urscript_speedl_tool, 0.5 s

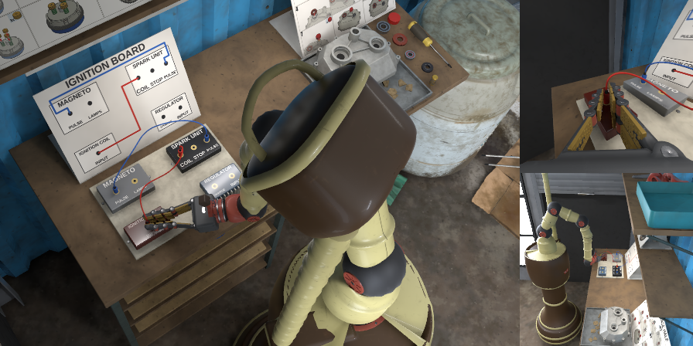R -167 1557 640, -97 23 -11, -12 -3 99, 12. Base. Camera 1619, 7 89 46, 100 -8 0

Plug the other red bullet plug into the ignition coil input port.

speedl(in_tool([0.001, 0.000, 0.000, 0.00, 0.00, 0.00]), a=5)
rq_move(201)
set_base([0.000, 0.000, 0.000])
